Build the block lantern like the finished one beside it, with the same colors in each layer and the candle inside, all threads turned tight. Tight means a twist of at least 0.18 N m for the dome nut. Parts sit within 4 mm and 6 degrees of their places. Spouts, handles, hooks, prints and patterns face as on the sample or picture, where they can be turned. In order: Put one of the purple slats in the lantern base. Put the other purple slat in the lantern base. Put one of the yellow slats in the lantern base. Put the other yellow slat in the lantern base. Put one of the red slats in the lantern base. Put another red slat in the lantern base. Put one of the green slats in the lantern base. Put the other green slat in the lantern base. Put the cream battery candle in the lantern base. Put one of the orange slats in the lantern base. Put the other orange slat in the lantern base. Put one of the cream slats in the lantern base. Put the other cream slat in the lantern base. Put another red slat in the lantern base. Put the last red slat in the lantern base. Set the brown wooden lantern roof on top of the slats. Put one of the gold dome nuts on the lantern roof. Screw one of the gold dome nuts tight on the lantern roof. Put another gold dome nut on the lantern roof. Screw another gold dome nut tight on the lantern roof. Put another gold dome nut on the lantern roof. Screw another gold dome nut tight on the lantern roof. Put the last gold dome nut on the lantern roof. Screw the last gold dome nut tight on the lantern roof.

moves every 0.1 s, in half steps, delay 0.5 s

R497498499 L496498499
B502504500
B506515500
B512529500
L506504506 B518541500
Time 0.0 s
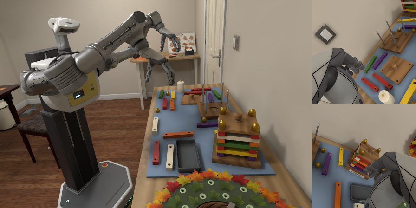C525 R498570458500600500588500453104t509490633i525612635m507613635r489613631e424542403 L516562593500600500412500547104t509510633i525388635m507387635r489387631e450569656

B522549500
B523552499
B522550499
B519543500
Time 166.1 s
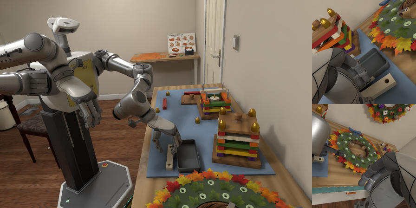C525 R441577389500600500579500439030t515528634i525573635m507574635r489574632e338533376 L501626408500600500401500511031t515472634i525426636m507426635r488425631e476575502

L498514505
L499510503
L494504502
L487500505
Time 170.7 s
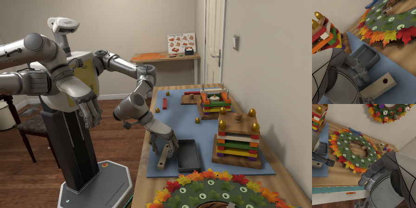C525 R441577389500600500579500439030t515528634i525573635m507574635r489574632e338533376 L497631409500600500404500527032t515473634i525426635m507425635r488425631e480579507

Li500499500m500499500r500501500
Lt501491498i499503499m500501499r500502499
Lt502483495i499507498m500503499r500503499
Lt502479493i498511497m500506498r500504499
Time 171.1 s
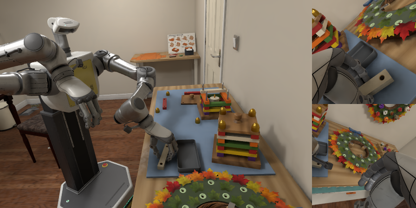C525 R441577389500600500579500439030t515528634i525573635m507574635r489574632e338533376 L497635409500600500404500527023t515468634i525429635m506430635r488431631e479581506

Lt502480494
Lt501481494i499512497m500506498
L499496504t501481494r501504499
Lt501480494
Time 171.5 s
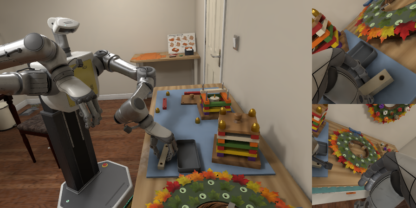C525 R441577389500600500579500439030t515528634i525573635m507574635r489574632e338533376 L497635409500600500404500528021t516467634i525430635m506431635r488433632e480581507

Lt501480493
L499498503t501480493r500505498
Lt501480493
L499490503t501480493
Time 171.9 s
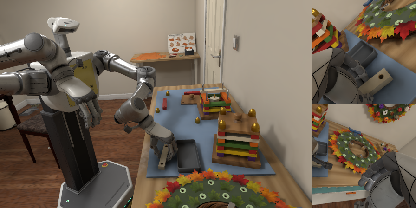C525 R441577389500600500579500439030t515528634i525573635m507574635r489574632e338533376 L497635409500600500404500528019t516466634i525431635m506431635r488433632e480581507

L499476503t501480493r500504499
L503454508498504501500t501480493
L509432514498510501500t501480493
L521418529500516500500t501480493e532452531
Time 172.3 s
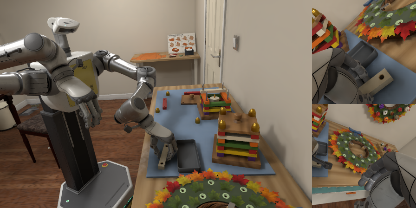C525 R441577389500600500579500439030t515528634i525573635m507574635r489574632e338533376 L497635409500600500404500527019t516467634i525431635m507432635r489433631e480581507

L535416545500524500500t501480493e545452554
L546422558500530500500t501480493e551458571
L554434568501532502500t501480494e550468580
L560442572500536500500t501480494e547474589
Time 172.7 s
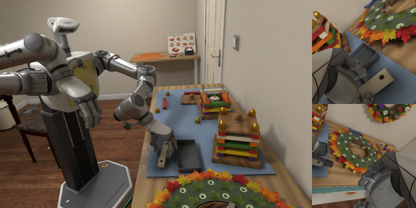C525 R441577389500600500579500439030t515528634i525573635m507574635r489574632e338533376 L497630410500600500404500529019t516467634i525431635m507432635r489433632e481578508

L563450573500538500500t501480494e542478591
L561458574501538502500t501480493e535482590
L561464574501536502500t501480493e527486586
L561466574500536500500t501480493e520488578
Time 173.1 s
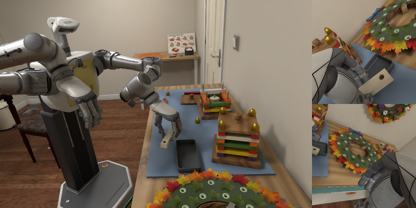C525 R441577389500600500579500439030t515528634i525573635m507574635r489574632e338532376 L504613418500600500410500544019t516467634i525431635m507432635r489433632e490569520

L563470573500538500500t501480493e515490577
L563474573500538500500t501480493e511488564
L563476573500536500500t501480493e507490559
L561476574500536500500t501480494
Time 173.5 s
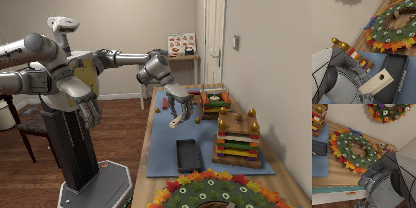C525 R441577389500600500579500439030t515528634i525573635m507574635r489574632e338532376 L517603433500600500426500567019t516467634i525431635m507432635r489433632e500564540

L563480575500538500500t501480494
L565482579500538500500t501480494
L568482582500536500500t501480493
L571482583500536500500t501480493
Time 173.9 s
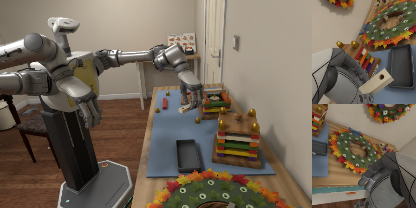C525 R441577389500600500579500439030t515528634i525573635m507574635r489574632e338533376 L531597448500600500447500585019t516467634i525431635m507432635r489433632e503561557

L569484584502534499500t501480493
L567488578502530499500t501480493
L560490572502526499500t501480494
L546492558502518499500t501480494
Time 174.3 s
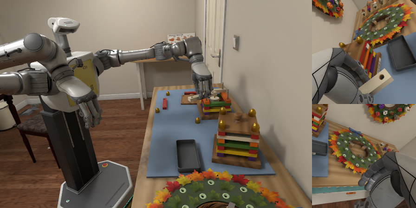C525 R441577389500600500579500439030t515528634i525573635m507574635r489574632e338533376 L547592466500600499476501597019t516467634i525431635m507432635r489433632e504559569

L532494542502510499500t501480494
L518496525t501480493
Lt501480493
Lt501480493
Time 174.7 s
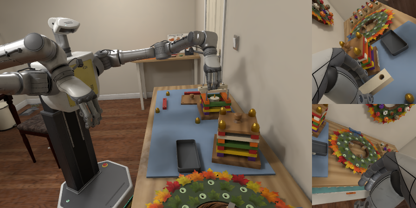C525 R441577389500600500579500439030t515528634i525573635m507574635r489574632e338533376 L560589481500600499497501600019t516467634i525431635m507432635r489433632e504558569

Lt501480494
Lt501480494
Lt501480494
Lt501480493
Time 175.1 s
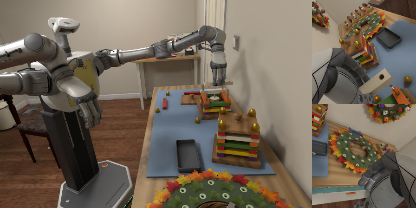C525 R441577389500600500579500439030t515528634i525573635m507574635r489574632e338533376 L568589490499600500507500600019t516467634i525431635m507432635r489433632e504556565

Lt501480493
L496498501t501480493
Lt500480494
Lt500480494
Lt500480494
L497500503t500480493
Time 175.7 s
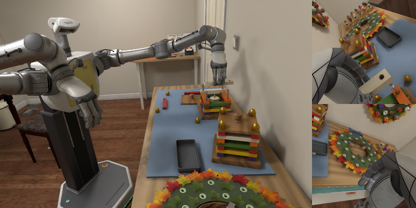C525 R441577389500600500579500439030t515528634i525573635m507574635r489574632e338533376 L568588491500600500507500600019t516467634i525431635m507432635r489433632e504556565

L495508504500504500500t500480493
L493516505498506501500t500480493
L492522503498506501500t500480494e501506496
L495526504500504500500t500480494
L497522503t500480494
L497518503t500480493
